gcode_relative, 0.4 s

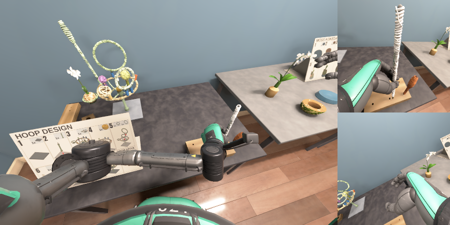R 408 -381 485, 29 79 -54, 94 -34 0, 53, tips 15 13 124, 24 81 125, 7 81 125, -10 40 66, -21 39 59. L 362 -208 214, 23 -67 -71, -96 -29 -4, 1, tips 16 -39 124, 24 -53 125, 5 -58 125, -10 -41 57, -21 -40 52. Base. Head 3 45. Camera 109 3 638, 66 3 -75, 4 -100 0

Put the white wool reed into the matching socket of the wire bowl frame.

T1 G91 G1 X0.0 Y0.0 Z0.0 A0.0 B0.0 C0.0 S53.3
T2 G91 G1 X54.3 Y37.5 Z56.9 A3.8 B-0.7 C5.1 S0.0
T2 M100 (ring) 0.0 -1.0 -0.9
T2 M100 (little) -0.4 -0.9 -0.8
